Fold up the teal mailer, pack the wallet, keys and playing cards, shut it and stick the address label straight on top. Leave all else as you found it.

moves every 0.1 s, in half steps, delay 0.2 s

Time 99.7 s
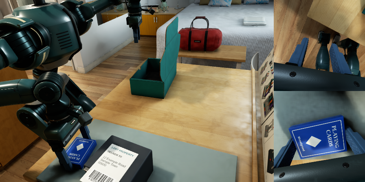C531 R450612352510599497472500404092e370554345 L495583518500600500481500402044e468534587

R500502500500500500490
R500502500500500500490
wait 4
R500484500
R499462502
R505430509
R511406519
R521402534500502500500
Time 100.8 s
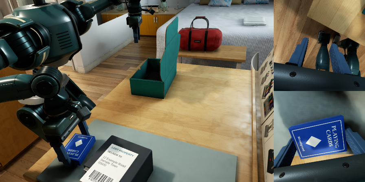C531 R450607352510599497472500404091e370554345 L495583517500600500481500402044e468534587

R531416552
R544446572500502500500
R553472585500502500500
R557490594500504500500
R558498596e599454501
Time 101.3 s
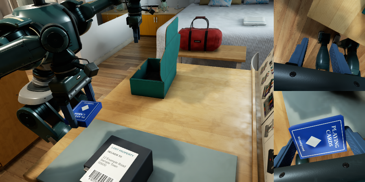C531 R458586366510599496470500405091e382549341 L495583518500600500481500402044e468534587

R558500596503502499500
R557498594503504499500
R557500594
R559500595501502498500
R559498595501502498500
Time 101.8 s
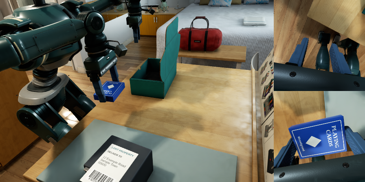C531 R474585391509599496467499406091e410537343 L495583518500600500481500402044e468534587

R557498594502504501500
R559498595e594474562
R558500596501502498500e588474571
R559500595501502498500
R557500594501502498500
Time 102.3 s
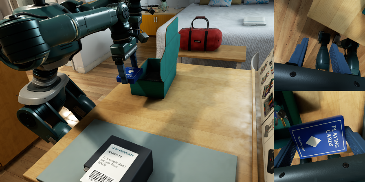C531 R490585417509600496464499407091e439529356 L496583517500600500481500402044e468534587

R558502592501502498500
R560504593
R560506593
R556512591
R551530579501500498500
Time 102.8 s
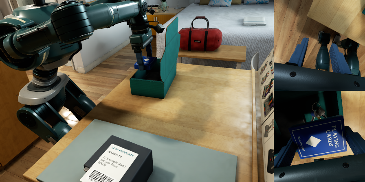C531 R505586443509600496463499407091e459527379 L495583518500600500481500402044e468534587

R542550562
R525558532e518526537
R510556507e508524511
R504554497e504524500
R502554496
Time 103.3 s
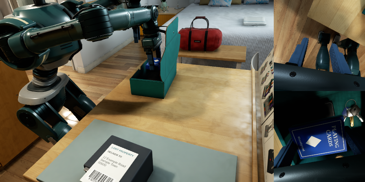C531 R515597459509599496462500407091e469533399 L496583518500600500481500402044e468534587

R501538498
R501522498
R500516500
R500514500
R501508498
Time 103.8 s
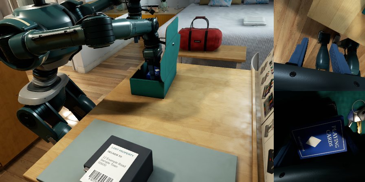C531 R516607459510599496463500407091e470538399 L495583518500600500481500402044e468534587

hold
hold
R500500500
R500500500500500500510
R500500500500500500507
hold
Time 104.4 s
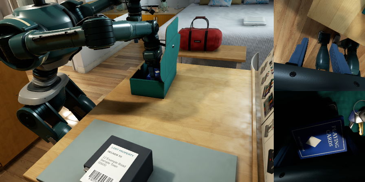C531 R516609459510599496463500407091e470539399 L495583518500600500481500402044e468534587

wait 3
R500496500
R500472500
R498442499500500500497
R495416496500502500500
R489406486501506503490
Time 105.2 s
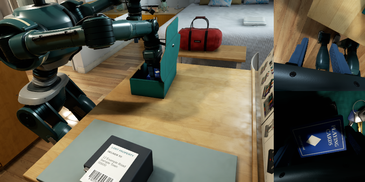C531 R516607459510599496463500407098e470538399 L496583518500600500481500402044e468534587

R472418465503518504500
R453440440503528504485
R441466423504536506500
R436482416504540506481e451482412
R433490413504542506500e443486411
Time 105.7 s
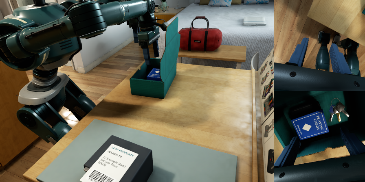C531 R510586451508600496451501413077e465527390 L496583518500600500481500402044e468534587

R433490413506542507482e437494415
R433492413506540507500e430500418
R437492419504538506500
R460496450502524505500
R486500482
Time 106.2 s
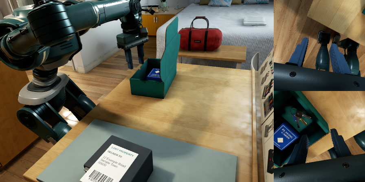C531 R492582428502600499423501437044e448525367 L495583518500600500481500402044e468534587

R499502497499502502500
R500502500
hold
hold
B499504495
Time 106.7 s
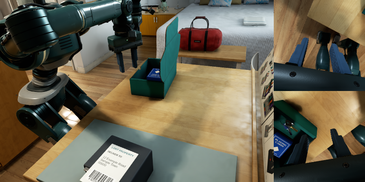C531 R487581422500600500416500446044e443525361 L496583518500600500481500402044e468534587

B498512486
B496520476
B495526469
B495530465
B495531464
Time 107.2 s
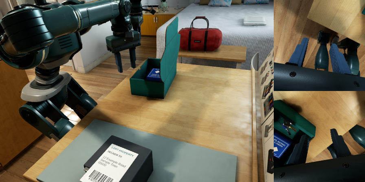C531 R485581423500600500414500449044e438525364 L497583518500600500477500403044e473534588

B495530465
B495526469
B496520476
B498512486
hold
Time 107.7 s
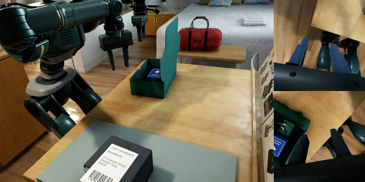C531 R478581428500600500408500461044e424525375 L502583521500600500464500407044e487534593

hold
hold
hold
hold
hold
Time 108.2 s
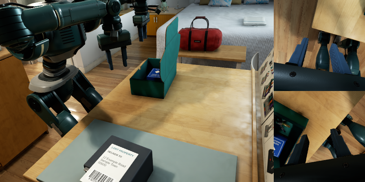C531 R477581429500600500407500463044e422525377 L503583521500600500462500407044e490534594

R521480483502520501500 L526484477500470500500
R541460469504540502500 L555468453499442502500
R549454461504546502500 L567462443501432503500
R547454462504546502500 L564462444501430503500
R548454465502546501500 L563462446499430502500e521470437
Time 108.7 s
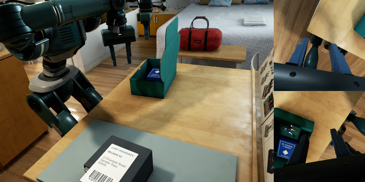C531 R481577426500600501403500477044e422524378 L509579516499600500483500402044e493532589

R550454464502546501500 L563462446499432502500e517466433
R551458462504544502500 L564462444500432500500
R554460461504540500500 L566462445500430500500
R559468464503532499500 L566462445499430502500
R563478466500522500500 L565462447499432502500
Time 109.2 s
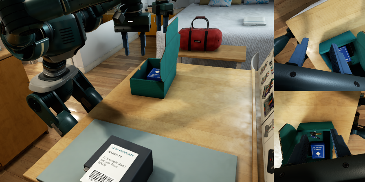C531 R496563414499600505403498523044e427520383 L529568500496600499552501415044e499524570

R568488468500512500500 L563464446500432500500
R567496472500506500500 L560466449500436500500
R541500484 L538478467500460500500
R514500493
L502500501499498497500
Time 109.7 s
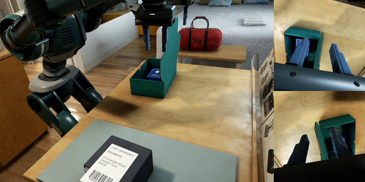C531 R513559406499600507408497538044e439520393 L545558486495600496592503460044e501520546

hold
hold
hold
hold
R502518510500500500497 L495518491500502500497
R508536517500500500492e503506499 L491536482500502500493
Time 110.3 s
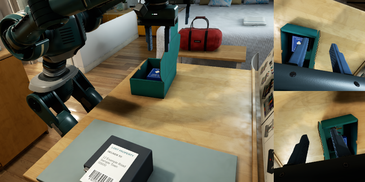C531 R513559406500600506407498538044e440520395 L546558485496600496593502463044e501520543

R508546517 L490544480
R507544514500500500494 L492544483500500500493
R504544511 L494546488
R503542508500500500479 L496544494500500500479
R500526504 L497528496
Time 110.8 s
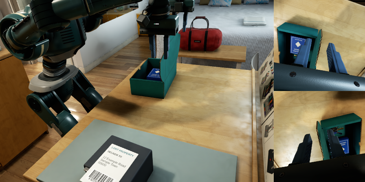C531 R515568409500600506407498538030e441523394 L544566482496600496592502462030e502523543

R499510502
L500498500
R497500501500506500500 L499498502500494500500
R490500506500534500500 L488500503500468500500
R481498513498562499500 L475500506500440500500e494480526
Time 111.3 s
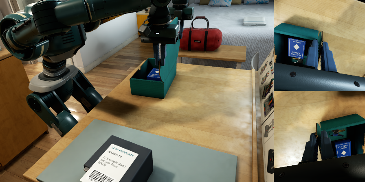C531 R515574410500600506407498538009e441525393 L543572480496600496592502462007e503526544

R475498519498574499500 L469498505501426498500e492476527
R475498524500576500500 L467498500501422498500
R481500526500578500497 L468500494500422500500
R485500531500578500500 L469500490500422500500
R491500533500578500500e496476509 L469500485500422500500
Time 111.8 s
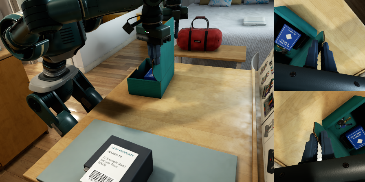C531 R510573414503600504439499579009e437522390 L537572482500600496599501513008e502522549

R494500531500578500506e500476513 L472500480499422497500
R499502530500578500500e505478518 L476500475499422497500
R502502532501578498500 L479500474498422499500
R507500532501578498500 L482500472498424499500
R509500528500570500491 L487500472500430500493
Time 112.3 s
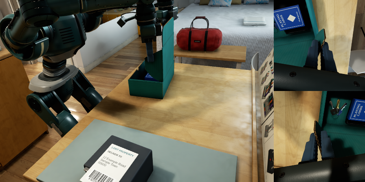C531 R507573422504600500507500600009e436517392 L530572478504600497565500576008e500517548

R506500516500540500500 L494500484500458500500
R502500505500510500500 L499500497500490500500
R500500500500498500500
R500500500
hold
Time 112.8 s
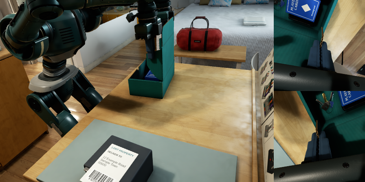C531 R509574427505600497552500586002e438514397 L527572473505600499524500597002e498514543

hold
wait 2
R489506504495498487500 L491506505495500487500
R479512508489498472500 L480512508489500472500
R473516509487500467500 L475516510488502465500
R478518509487500467500 L477518511489502468500e483472536
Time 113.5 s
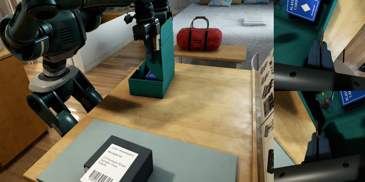C531 R508574427508600496551499586002e437513395 L526573473509600497525500597002e498513545

R479520508489500468500 L478518509489500468500
R479522508489498468500 L478520509489500468500
R480524506488500470500e480482500 L480522508488502470500
R481524507488500470500 L482524509488502470500
R482526505488498470500 L482524509490502469500
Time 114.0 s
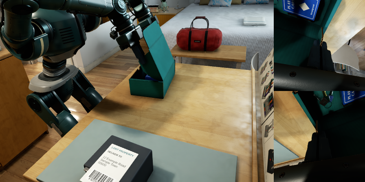C531 R502579430539591484548494587002e427508390 L520577476540591486526503596002e494507555

R485526504486498469500 L483526508490502469500
R486528502485498471500 L488526507490504469500
R488530503485496471500e525516508 L489528508492504470500e508508473
R489530499485496471500e533522509 L489528508493504468500e512514461
R491528500486496473500 L490526506494504471500e514522460
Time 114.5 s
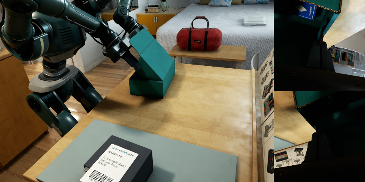C531 R497587431566570473544493590002e427508391 L515585478567570475531504595002e493506554

R496518500492498483500 L496516503495502482500e509518476
L500506500e503506493
hold
hold
R500502500500500500518
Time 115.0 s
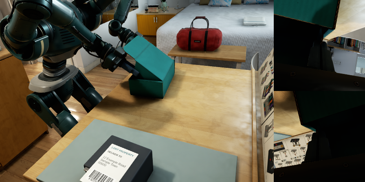C531 R495591431577556469540494591002e434512393 L514589479578556471534502594002e496509546

hold
hold
hold
hold
hold
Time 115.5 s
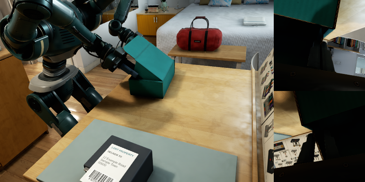C531 R495591431577556469540494591020e434513393 L514589479578556471534502594002e496509546

R497498501
R476484509
R455466510498496504504
R454458480491486524500e420446477
R462458449483472545506e374434467
R472454451480464548500
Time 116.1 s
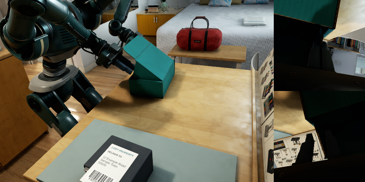C531 R489586432576558471538497592024e431510392 L514589479578556471534502594002e496509546

R480446468478458543500
R486440482475454539506e426468502
R494438495474450536500e457498488
R497436505470446535504e489522477
R508444521468440534500e519514493
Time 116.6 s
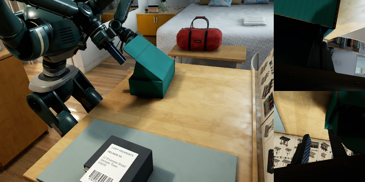C531 R483572423557580480499525597036e403496388 L514589479578556471534502594002e496509546

R519452540465434532500
R535468561465432528500
R545486577468434520500
R553496585470436517500
R553498585472438513500
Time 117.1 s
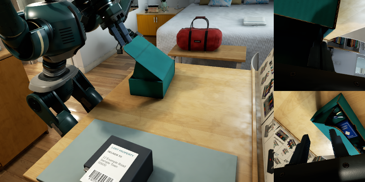C531 R488559433543589484439542567040e409496390 L514589479578556471534502594002e496509546

R536500559480458508500e548494547
R514500522
hold
R501500498501500498500
R500502500500500500517 L500502500500500500518
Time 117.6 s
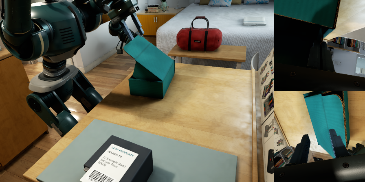C531 R497559448540590484416544533040e425494403 L514589479578556471534502594002e496509546

R500512500500500500500
R500526500
R500524500
L500498500
L481484507
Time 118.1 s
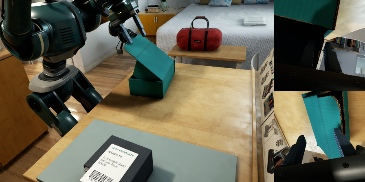C531 R497562448541590484416544533057e425495403 L514589479578556471534502594020e496509546

L460468519499500502505
L483464545508502517500
L522468570519502535512e472482644
L552474567523502551500e470502643
L565476544524502558500e485522592
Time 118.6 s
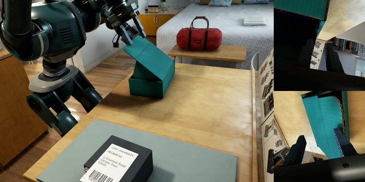C531 R497563448541590484416544533057e426495403 L510583486572564473535501594029e493505553

L573480515522502557517e510532529
L574492489521502554500
L576502465518502546524
L575508445514502535500
R498508499500500500518 L571516430510500525522
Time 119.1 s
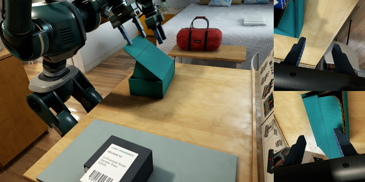C531 R497563448541590484416544533057e426495403 L529578492531594488536500593058e492510571

R493524501 L563522419508500517500
R489538504500500500533 L543524410503500508520
R489544504 L511526401501500498500
R492546503500500500531 L484526397498500490517
R495548502 L471526398495500487500
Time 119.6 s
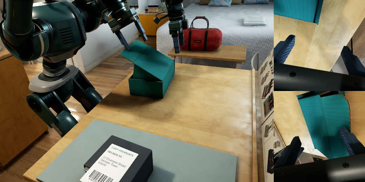C531 R496568449541590484416544533083e427496403 L544584471511599495537501593098e501520541

R495550502 L472522414495500487500
R495552502e518508509 L482512454e488498465
R492552503
R495552502 L502498501
R496546503
